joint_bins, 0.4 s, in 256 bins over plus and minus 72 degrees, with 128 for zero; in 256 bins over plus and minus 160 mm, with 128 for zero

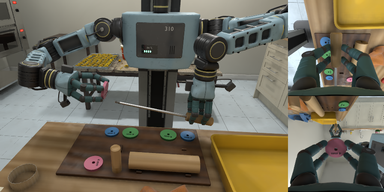R joints 12 71 -17 110 148 -66 -173, 409 -177 210, 1 98 -19, -100 1 0, 40, tips 19 -28 131, 19 28 131, -19 28 131, -19 -29 131. L joints 110 42 -110 116 -78 76 69, 412 123 126, 0 -3 -100, 100 -1 0, 20, tips 19 18 130, 19 -18 131, -19 -18 131, -19 18 131. Torso joints 630. Base. Camera 943 -13 457, -89 -6 -44, -7 100 1

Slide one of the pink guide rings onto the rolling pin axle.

123 116 129 126 117 127 127 58 128 128 128 128 128 128 128 128 128 128 128 128 128 128 128 128 128 128 128 12 128 128 128 128 128 128 128 128 128 128 128 128 128 128 128 128
